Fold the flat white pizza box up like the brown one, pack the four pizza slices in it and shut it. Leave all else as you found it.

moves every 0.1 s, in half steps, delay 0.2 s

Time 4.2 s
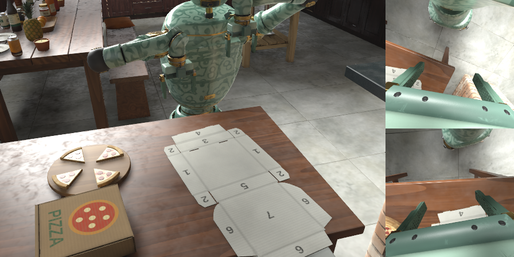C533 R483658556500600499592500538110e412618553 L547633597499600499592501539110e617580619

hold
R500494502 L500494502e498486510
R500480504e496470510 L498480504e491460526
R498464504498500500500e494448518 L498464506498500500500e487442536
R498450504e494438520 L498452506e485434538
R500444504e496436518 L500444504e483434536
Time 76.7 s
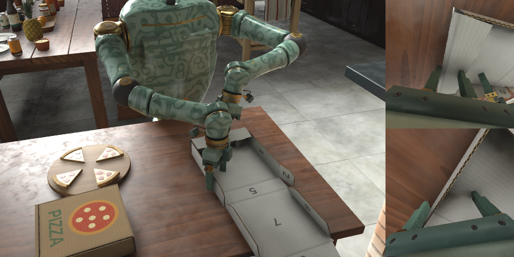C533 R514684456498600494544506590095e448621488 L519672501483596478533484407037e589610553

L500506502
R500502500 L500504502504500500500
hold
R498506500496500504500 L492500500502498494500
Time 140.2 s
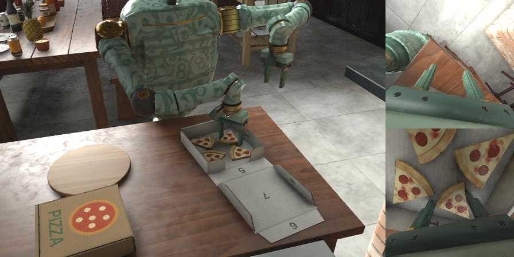C533 R530685511500600500420500560089e458635499 L575650556501600500569500428060e611596619

R500494500
R500470500
R500442500
R498424500
R498418502502498502500e509446482
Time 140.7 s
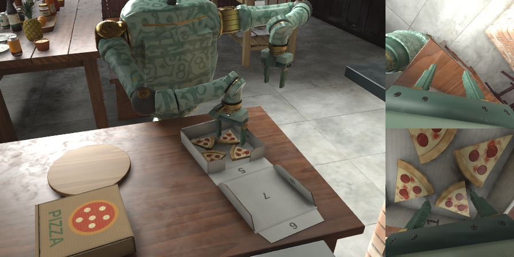C533 R530680511500600500420500560089e459631497 L575650556501600500569500428060e611596619

R500424500e511450486
R500438500500500500500
R500466502
R500490502
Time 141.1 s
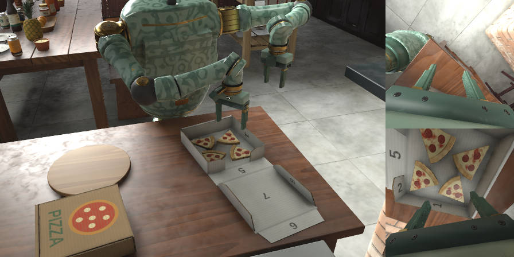C533 R530663511500600500420500560089e460619493 L575650556501600500569500428060e611597619

hold
hold
R494498490502510498460 L488500496500502502468
R487498479504522496460 L476502489
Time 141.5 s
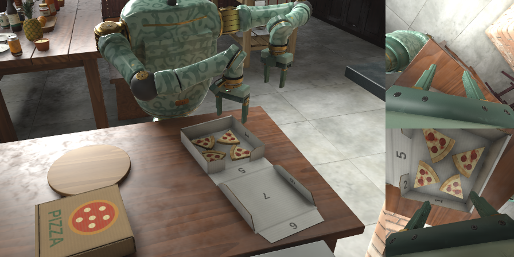C533 R530661511500600500421500561089e460618493 L575650556500600500569500428058e611597619

R483498473506528494460 L471502485498502502500
R483498471508532494460 L467502485498504504500
R483498471508534494460 L467502485498504504500
R483498469508534494481 L467504485498502504500
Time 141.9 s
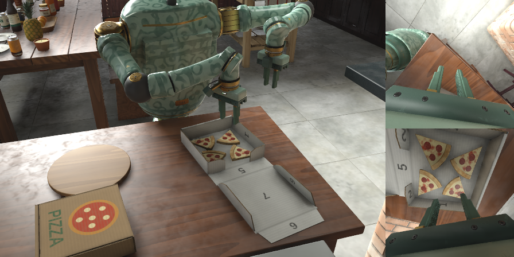C533 R527660505504600504434500575019e454619490 L569651553498600499567501426028e612595613

R483498469506534494500 L467504485498502504500
R483498469506534494500e464512491 L467502485498502504500
R483498469508534492500 L467502485498504504500
R483498469508534492500 L467502485498504504500
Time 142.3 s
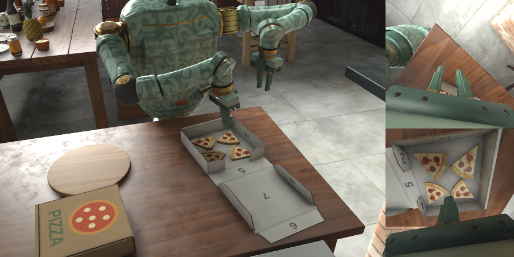C533 R523660498511599508456498590000e446620487 L562651549496600498566501425028e612595605

R483496469506534494500 L465502485498502504500
R483498469506532494500 L465504485498502504500
R483498469508532494500 L467504485498504504500
R483498469508534494500 L467502485498504504500
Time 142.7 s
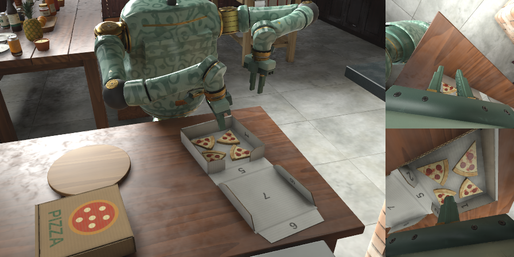C533 R520660491519598510480494598000e438622485 L554652546493600497564502423028e611594597

R485496469506534494500 L467502485498502504500
R485496467506534492500 L467502485498502504500
R483498467508534492500 L467504485498504504500
R483500469510532494500 L469504485
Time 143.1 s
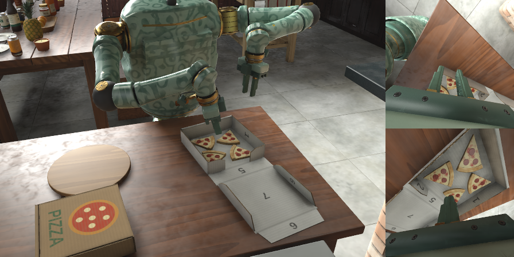C533 R516659484526596509506489599000e431622485 L547653542490599496562503422028e610594589

R487500473510532494500 L470502487498502504500
R489500476512532494500 L472502489496504504500
R491502476514530497500 L474504489496504504500
R491502476516530497500 L472504489498502504500
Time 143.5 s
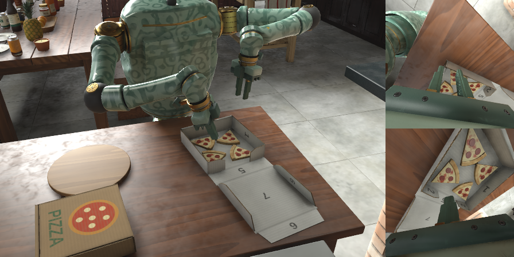C533 R513660478533594510530479593000e425623484 L540654539487599494560503420028e608594582

R493502478516530495500 L474504489498502504500
R491502478516530495500e484514505 L474502489498504504500
R491502478516530495500 L476502489
R491504478516530495500 L476504489498502504500
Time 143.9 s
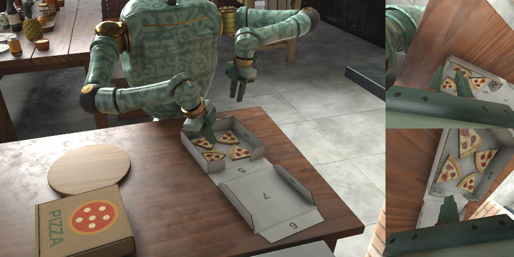C533 R511660472539591513550467580000e421625485 L534655536484599493558504419028e605596576

R493504478516532495500 L474504489496504504500
R493502476516532497500 L474504489
R491502476516530497500 L474504489498502504500
R491502478516530495500 L476504489498502504500
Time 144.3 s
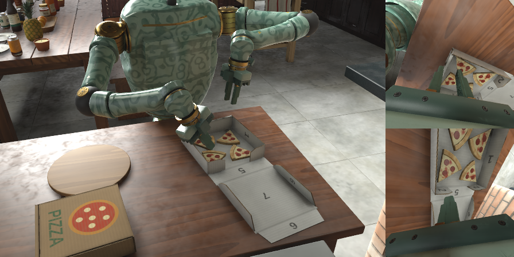C533 R510661467546588514566456561000e418626486 L529656534482598492556503417028e603597571

R491502478516530495500 L476502491498504504500
R493502476516530495500 L474502489498504504500
R495502478516530495500 L476504489498502504500
R495504480518528497500 L480504491496502504500
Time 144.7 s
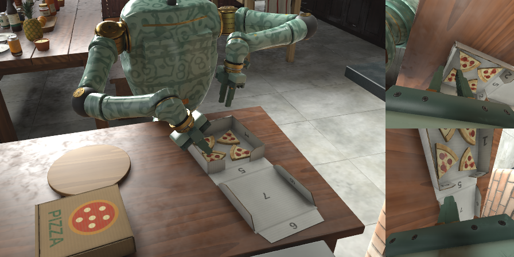C533 R508662461554583514576445535000e415628486 L523657531479597491554504416028e600598566

R497506482522526497500 L482504493
R499506484522526495500 L482504493498504502500
R499508484522526495500 L482504493498504504500
R499508484524526495500 L482504493498502504500
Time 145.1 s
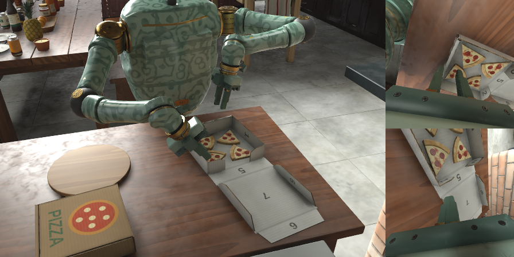C533 R507664456559579515579439508000e414629487 L519658529477597490552504414028e598600563

R499506484524526497500 L482504493496502504500
R499506484522526497500 L482504493496504504500
R499508484522526497500 L484504493
R499508484524526495500 L484504493498502504500
